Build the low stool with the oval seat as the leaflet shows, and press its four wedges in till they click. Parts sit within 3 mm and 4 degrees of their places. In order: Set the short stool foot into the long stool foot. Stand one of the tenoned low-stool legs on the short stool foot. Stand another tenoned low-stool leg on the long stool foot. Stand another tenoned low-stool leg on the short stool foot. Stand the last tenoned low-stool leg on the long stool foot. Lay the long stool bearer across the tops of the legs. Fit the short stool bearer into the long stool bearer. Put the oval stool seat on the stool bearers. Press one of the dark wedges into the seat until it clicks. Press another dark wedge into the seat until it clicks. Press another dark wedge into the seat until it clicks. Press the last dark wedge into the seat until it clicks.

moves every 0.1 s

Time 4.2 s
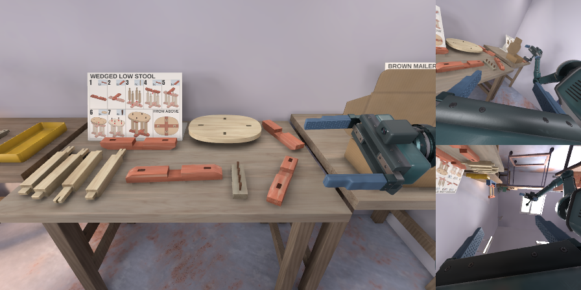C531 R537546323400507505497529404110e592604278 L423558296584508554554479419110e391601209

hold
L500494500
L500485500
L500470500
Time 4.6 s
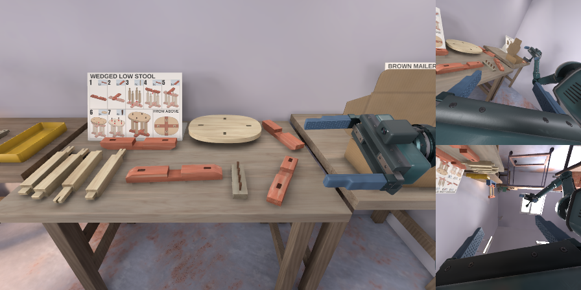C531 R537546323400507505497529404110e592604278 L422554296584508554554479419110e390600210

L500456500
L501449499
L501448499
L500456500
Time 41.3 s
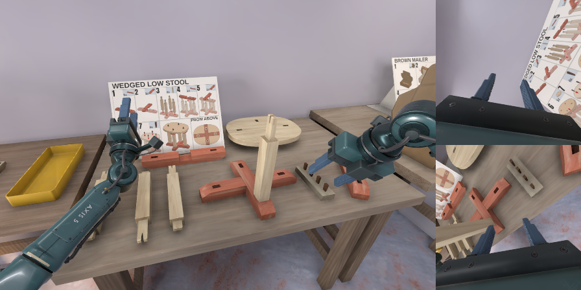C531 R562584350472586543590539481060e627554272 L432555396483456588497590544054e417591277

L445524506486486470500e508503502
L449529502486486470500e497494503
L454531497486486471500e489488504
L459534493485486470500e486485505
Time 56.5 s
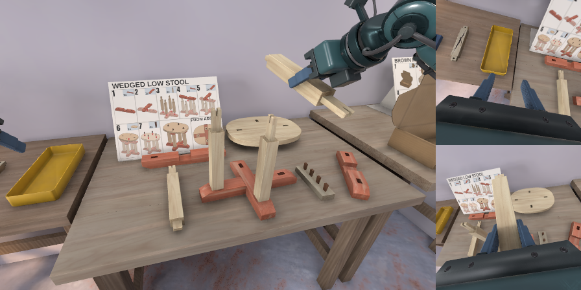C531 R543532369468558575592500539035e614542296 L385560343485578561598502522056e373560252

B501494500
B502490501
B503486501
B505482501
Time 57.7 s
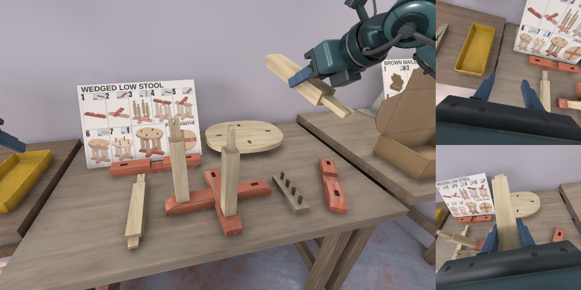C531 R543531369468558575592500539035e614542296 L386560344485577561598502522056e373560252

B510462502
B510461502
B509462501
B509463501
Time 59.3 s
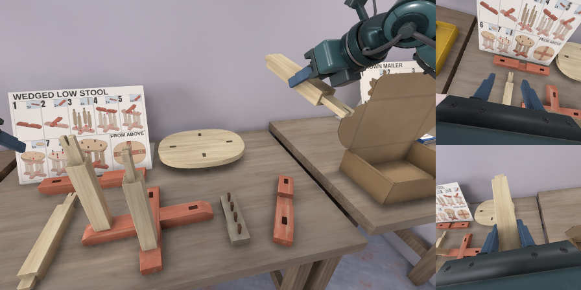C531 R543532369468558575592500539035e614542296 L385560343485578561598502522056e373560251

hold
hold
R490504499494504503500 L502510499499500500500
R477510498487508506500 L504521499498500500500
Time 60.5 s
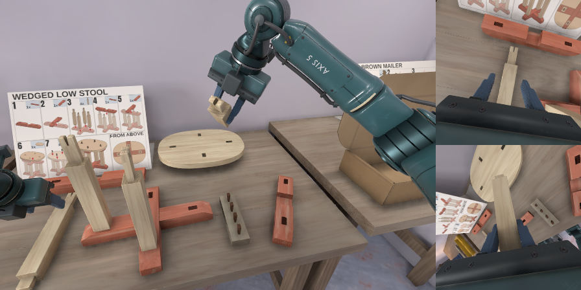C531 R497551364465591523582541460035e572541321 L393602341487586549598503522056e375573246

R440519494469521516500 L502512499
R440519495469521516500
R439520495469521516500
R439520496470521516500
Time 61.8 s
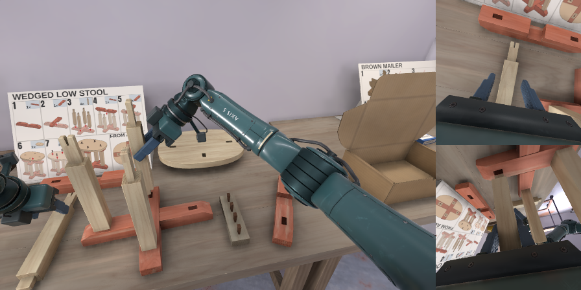C531 R448573360429567480527501404035e539558321 L394605341487587547598502522056e375574246

hold
R501499501
hold
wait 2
R501506500499501500500 L500506504
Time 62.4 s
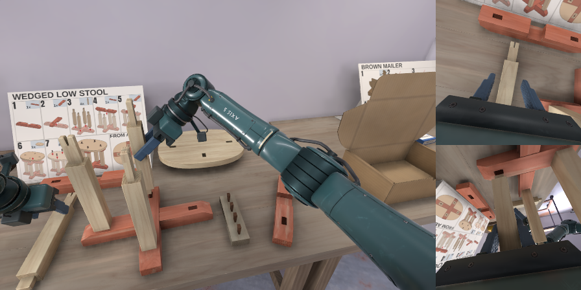C531 R448573360428567480527501404035e540558321 L394605341487587547598502522056e375574246

R501512500 L499513508
R501516501 L498520511
R500515500 L498522512
R500515499 L498520511
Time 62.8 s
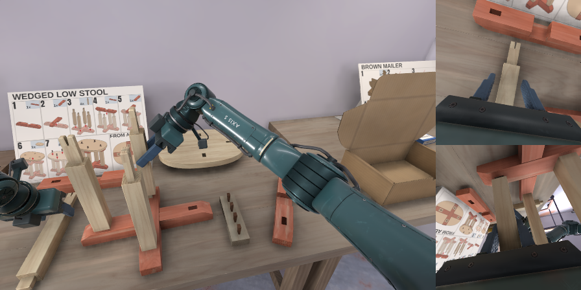C531 R448579360428567480526500404035e540561321 L393612345487587547598503522056e377577248

R500512499 L498514509
R500507500499500500500 L499507504
L500502501
hold
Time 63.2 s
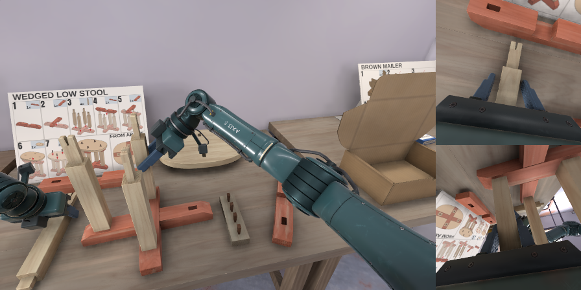C531 R448581360428567480526500404035e541563320 L392616347487587547598503522056e379578250

hold
R500503499500500500530 L500500500500500500460
L500500500500500500460
L500500500500500500460
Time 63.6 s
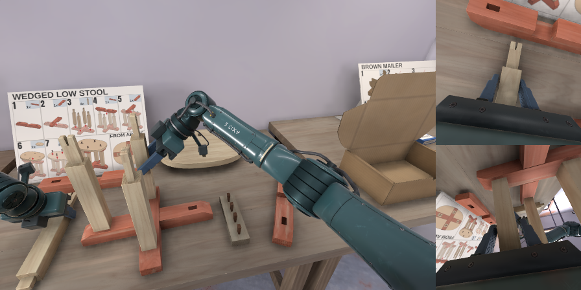C531 R448582360428567481526500404054e541563320 L392616347487587547598503522037e379578250

R500500500 L500500500500500500460
L500500500500500500490
L500500500500500500490
R505495501 L500494500500500500490
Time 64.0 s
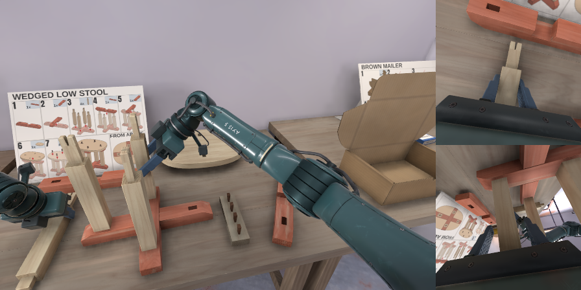C531 R449582360428567480526500404065e541563320 L393616347487587547598503522036e379578250

R513488503 L500482500
R524477506 L501463501502500500500
R534467509 L504446501504500501500
R540459508503500499500 L507436502506500502500
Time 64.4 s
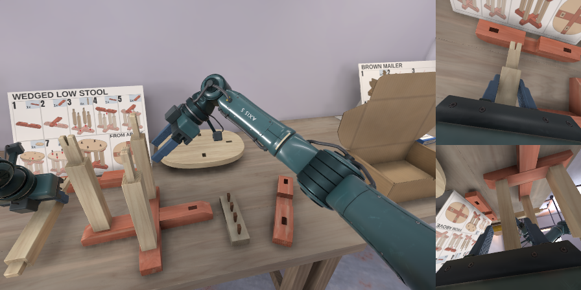C531 R460571363428567481526500403065e547560322 L394599348486585551598503522036e377574251

R543454505507499499500 L509432503508499502500
R544452500509498498500e530483502 L510430503509499502500
R544455493510498498500 L512432503510500503500
R547459486509498497500 L513432504511500503500
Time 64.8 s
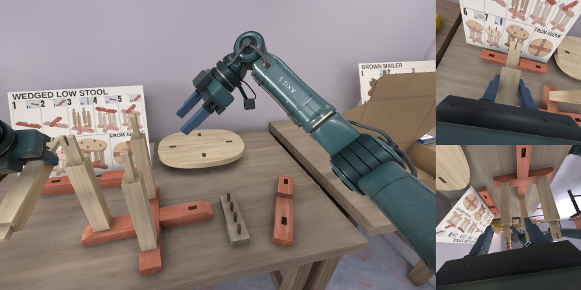C531 R479551362430571489528513405065e561552323 L398569349483576563597503523036e377565257

R549465479507499497500 L515433504511499503500e507481521
R551472472504499497500 L518432504513499504500e510481523
R551479467501499497500 L523434505514500504500
R550485462497500498500 L529437506516500505500
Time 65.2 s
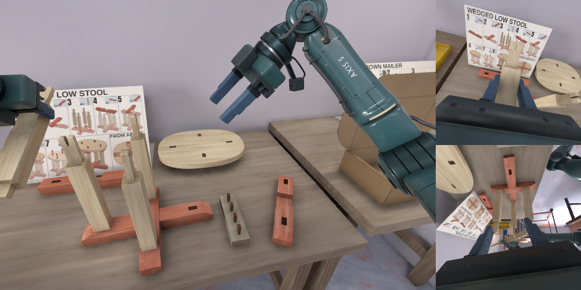C531 R501540350433574492529517406065e579550319 L407540352478561576597504525036e380557266

R548492457494501500500 L535440506518499506500
R544497453491501502500 L542445506520499506500
R539499450489500504500 L549452507522500506500
R531501454489500505500 L556461507523500507500
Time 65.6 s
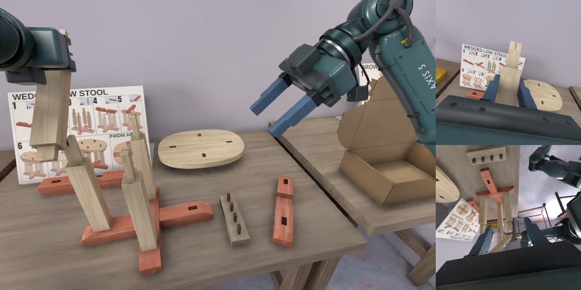C531 R519539330430570485527506404065e598554310 L426518355473533591596505527036e389548277

R522502465491500504500 L563471507524499507500
R512501479494500503500 L565481506524499507500e537499527
L566490505525500507500e537505524
L566499503525500508500e538507521
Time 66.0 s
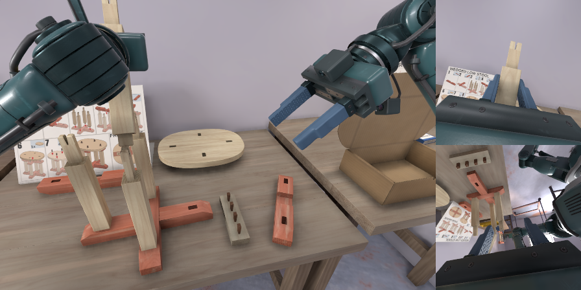C531 R524538322428567481526501404065e606556303 L454510357470494595595506530036e404547288

L563509501525500507500e537512517
L555524498523501506500
L543541495520501504500
R500500500 L529553492516501503500
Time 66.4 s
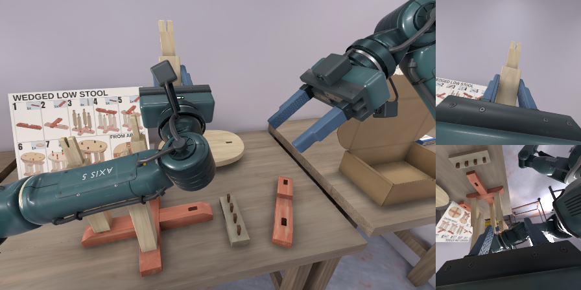C531 R524540322428566480527500404065e606557302 L476524356474462589595504530036e418556293

L516560490511502501500
L508563490508502500500e502532493
L505562492507501500500
L504553494505501501500
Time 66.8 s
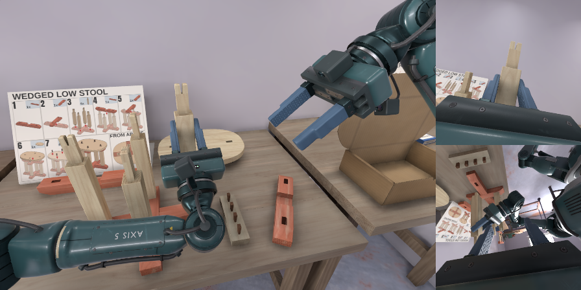C531 R524539322428566480527500404065e606556303 L481550352477451584596502528036e420569291

L502539496
L500522499501500500500
L500509500
hold
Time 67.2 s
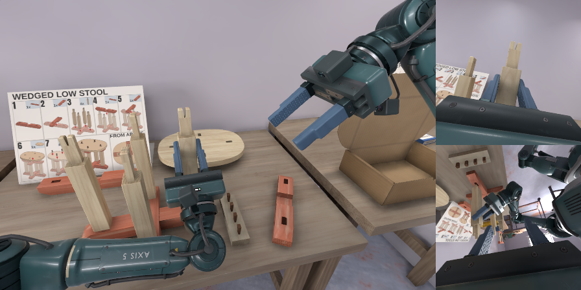C531 R524539322428566480527500404065e606556303 L481559351478449583596502527036e421576289

hold
hold
hold
L500506501501500500500
L500512501
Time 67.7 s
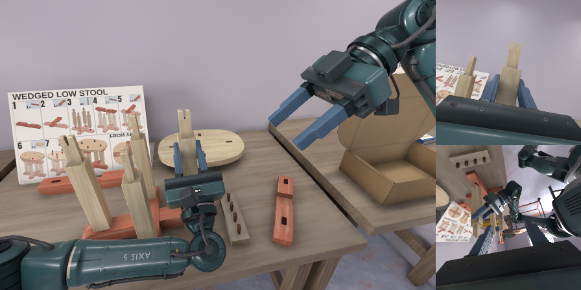C531 R524539322428566480527500404065e606556303 L481560351477449583596502527036e421576289

L501515501
L500514500
L500514500
L500511500
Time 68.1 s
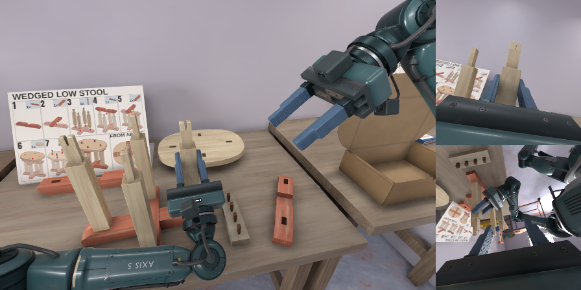C531 R524539322428566480527500404065e606556303 L481566351478448583596502527036e422579287

L500507500
L500503500
L500503500
hold
L500503500500500500530
hold
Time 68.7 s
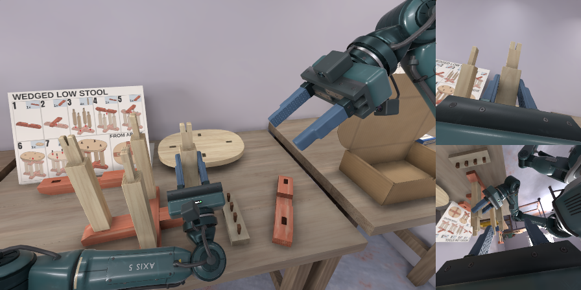C531 R524539322428566480527500404065e606556303 L481567351478448583596502527039e423580287

hold
hold
hold
hold
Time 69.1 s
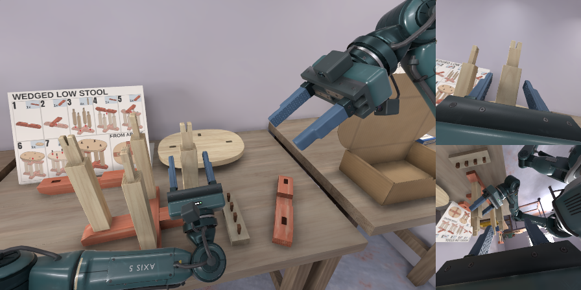C531 R524539322428566480527500404065e606556303 L481568351478448582596502527066e423580287

L500501498
L503506490
L505510480
L505506468498501500500e497523485
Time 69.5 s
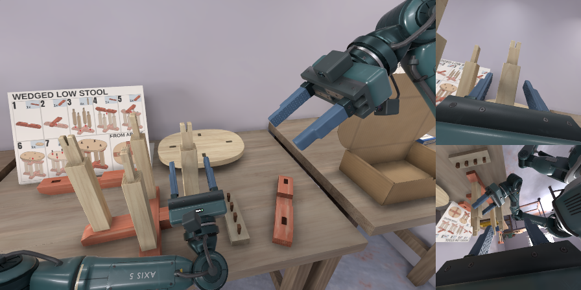C531 R524539322428566480527500404065e606556303 L482570347478448583596502527066e423582286

L503497461495501499500e493532476
L496473470492501499500e489519482
L490451485490501499500
L485440495490502498500
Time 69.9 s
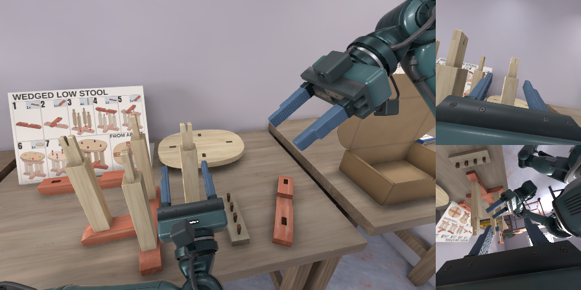C531 R524539322428566480527500404065e606556303 L481560335478459589597503525066e419589280

L483440500489502498500
L477443502487502498500e489473513
L470448503486503498500
L459458503484503498500
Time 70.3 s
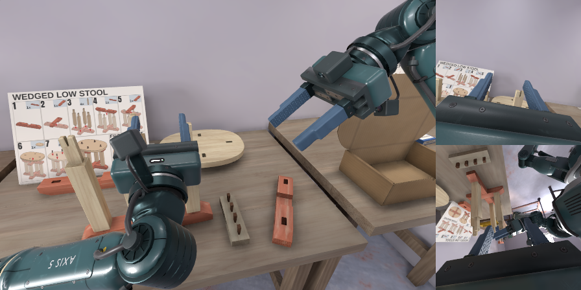C531 R524539322428566480527500404065e606556303 L471536336480478595598504521066e414578284

L450467504481503498500
L444479503480503497500
L439489503480503497500e456482480
L436498503481503497500e454488471
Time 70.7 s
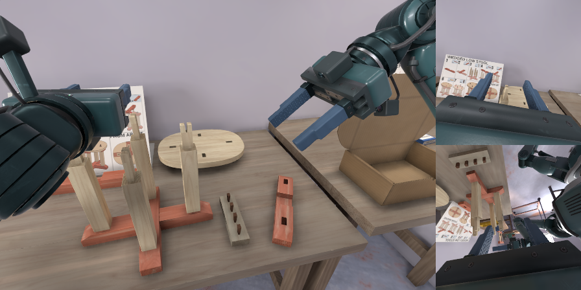C531 R524539322428566480527500404065e606556303 L447525337484507598599505516066e399569280

L435503502481503497500e459493467
L436507502480504497500e466495467
L437507502480504497500e471493470
L438509502480503497500e471484469
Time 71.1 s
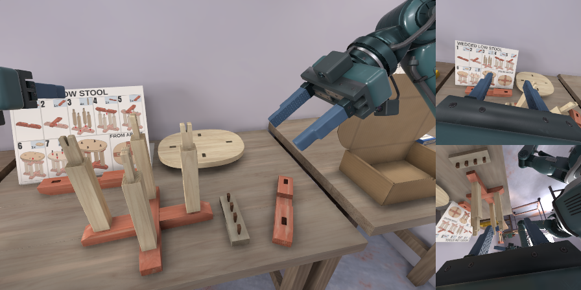C531 R524539322428566480527500404065e606556303 L419527338490536593599504509066e383566266

L442509501481503497500e475480472
L456508499485502497500e484485480
L471507499489502498500e490488487
L486505500e494492492
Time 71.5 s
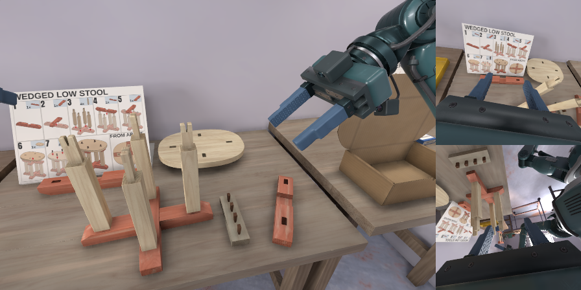C531 R524539322428566480527500404065e606556303 L400531338495557582600502505066e375560256

L495502500498500500500
hold
hold
hold
hold
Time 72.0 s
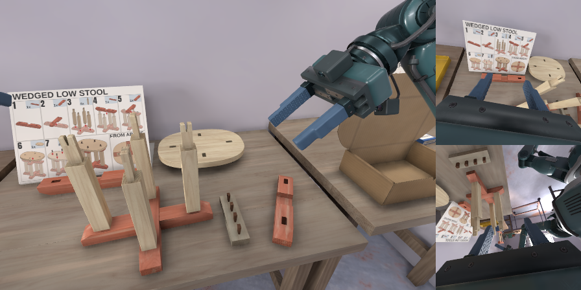C531 R524539322428566480527500404065e606556303 L398531338495558581600502505066e374559256

L501500501
hold
L500500501
hold
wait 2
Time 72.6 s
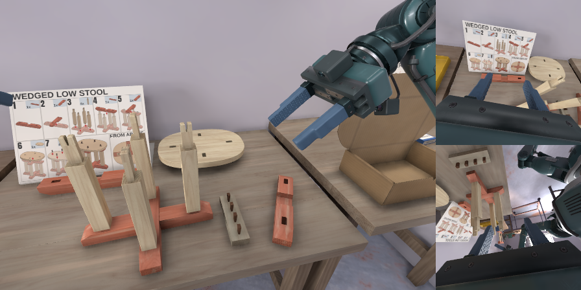C531 R524539322428566480527500404065e606556303 L398531338495558581600502505066e375559256

B501502496
B505508486
B511516471
B517523458
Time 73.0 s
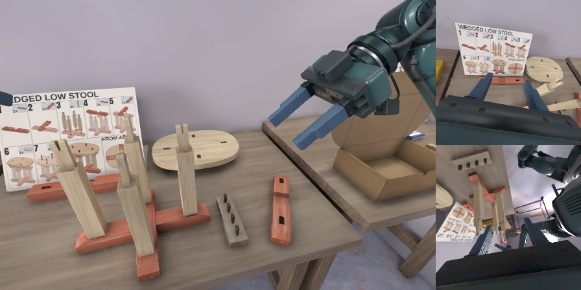C531 R524539322428566480527501404065e606556304 L398531338495558581600502505066e375559253

B520527449
B522529445
B521528447
B518525454
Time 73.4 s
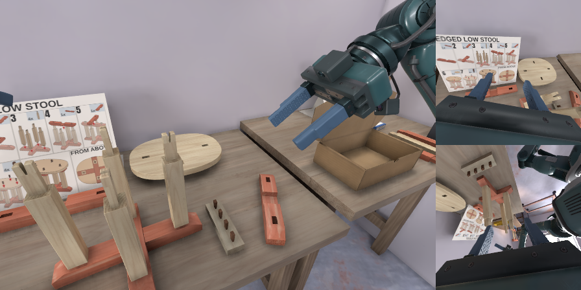C531 R524539322428566480527500404065e606556304 L398531338495559581600502505066e376558253

B514519464
B508511479
hold
hold
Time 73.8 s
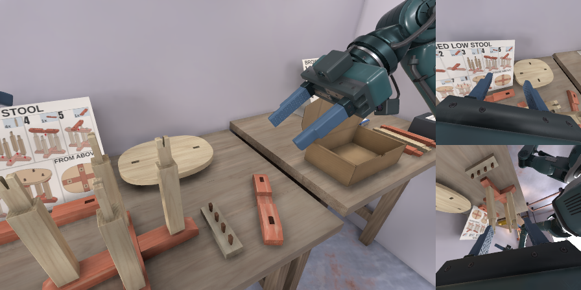C531 R524539322428566480527500404065e606556303 L398531338495558581600502505066e375558256

hold
hold
hold
hold
L498498502507497499500
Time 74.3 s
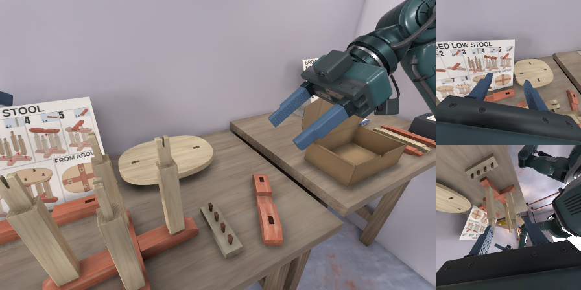C531 R524539322428566480527500404065e606556303 L398531338495557582600501506066e375559256

L496496505515493498500
L494494506523490497500
L492493507528489496500
L491493507532490498500
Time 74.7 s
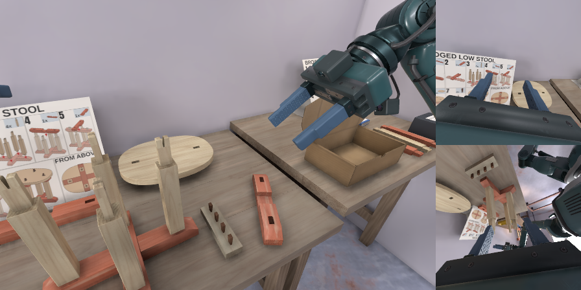C531 R524539322428566480527500404065e606556303 L396529341484526595598493519066e374567249

L492494506533493501500e508540477
L493497505532499506500e512542474
L494502505530504511500e515542471
L496510505525510516500
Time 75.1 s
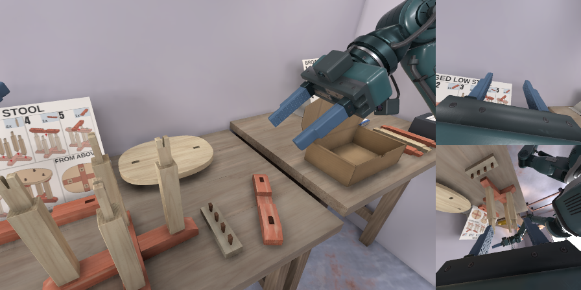C531 R524539322428566480527500404065e606556303 L394528344486480597599497514066e378584237

L498518505520516519500
L500526505512521522500
L502533505504523523500
L503538504497524523500
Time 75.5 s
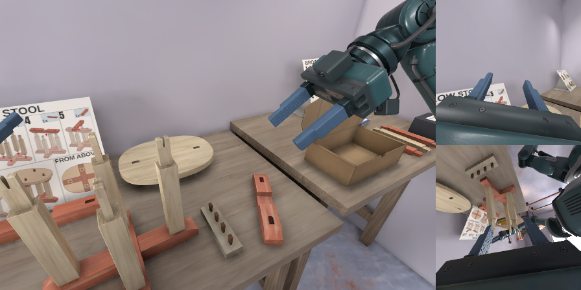C531 R524539322428566480527500404065e606556303 L394541346525470592595528484066e373579224

L501541503491523522500e479447497
L499544502485520521500e487458505
L499547501480518520500e493470512
L498548501477516519500e497480517
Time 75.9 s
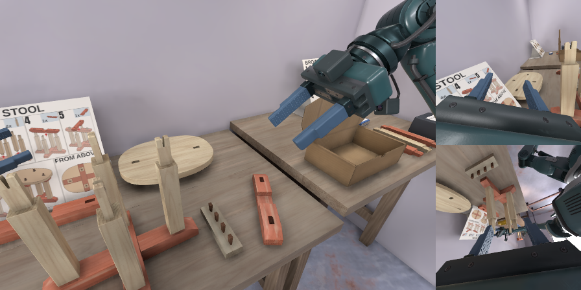C531 R524539322428566480527500404065e606556303 L393560347555503583573545449066e367560225

L498549501475513518500
L498549500473510517500
L497547499472508517500
L495546499471506516500
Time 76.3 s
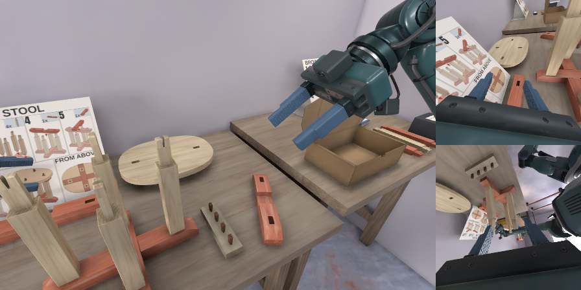C531 R524539322428566480527500404065e606556303 L391580346560547564554535424066e367556235

L494545499470504516500
L494545498470503516500
L494542497471502515500
L495534497476501513500
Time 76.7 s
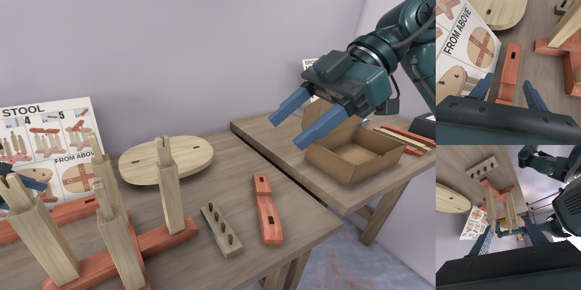C531 R524539322428567480527500404065e606556303 L388599345548581534547509412066e371554251

L496524498482501510500
L498513499490501505500
L500505500497500502500
hold
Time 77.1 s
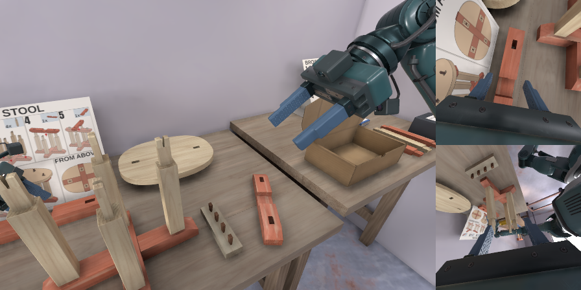C531 R524539322428566480527500404065e606556303 L387604345543588523546501411066e375553258

hold
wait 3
L500499499
hold
hold
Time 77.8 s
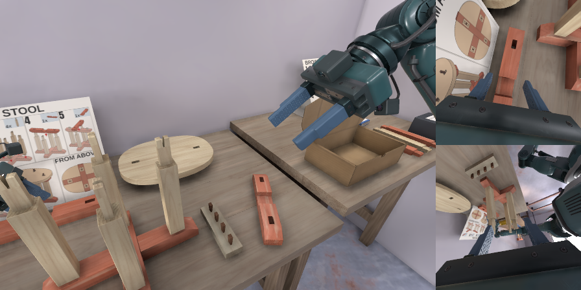C531 R524539322428566480527500404065e606556303 L387603344542588523546501411066e375553258

hold
L504507502
L508515505
L511521506
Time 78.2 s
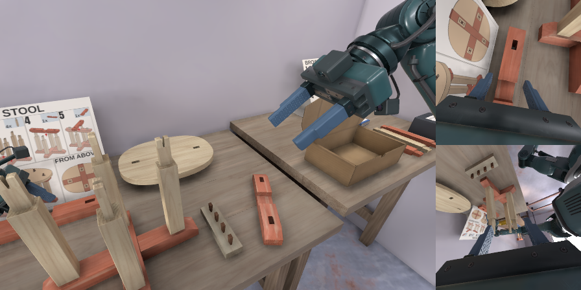C531 R524539322428566480527500404065e606556303 L389608346543588523546501411066e375555259

L512522506500500499500
L511520505
L508516504
L505509502
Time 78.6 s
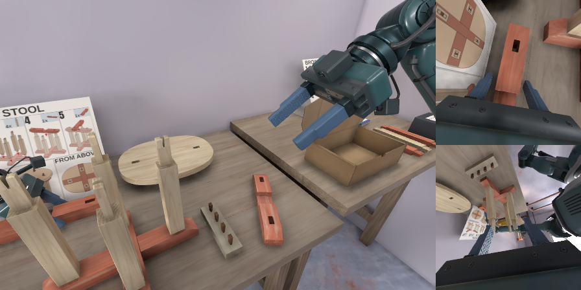C531 R524539322428566480527500404065e606556303 L394615348543587523546501411066e377558261

hold
hold
hold
L499499500500500500460
L500499500500500500460
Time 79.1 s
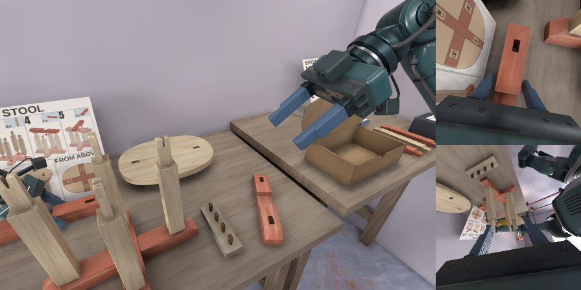C531 R524539322428566480527500404065e606556303 L394615348543587523546501411056e378559261

L500500501500500500460
L500500501500500500460
L500500500500500500460
L500500500500500500490
L500496500500500500490
